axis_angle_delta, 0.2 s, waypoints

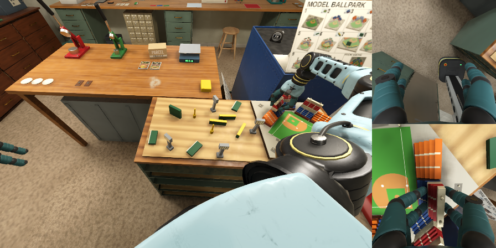R 291 -704 82, 3 11 -99, 98 18 5, 27, tips 18 -20 131, 19 23 131, -19 22 131, -19 -21 131. L 467 306 248, 0 0 -100, 0 -100 0, 112, tips 19 66 131, 19 -66 131, -19 -66 131, -19 66 131. Base. Head -32 53. Camera 116 -41 580, 51 -32 -80, -53 -85 0

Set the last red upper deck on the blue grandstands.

right position: 0.3 0.9 2.9; rotation: -0.39 -0.71 0.59 0.3; gripper: 5.6; thumb: 0.0 -1.9 0.0; index: 0.0 1.8 0.0; middle: 0.0 1.9 0.0; ring: 0.0 -1.8 0.0
left position: 0.0 0.1 0.0; rotation: -0.68 -0.73 -0.02 0.1
base: 0.0 0.0 0.0
head: 1.0 0.0
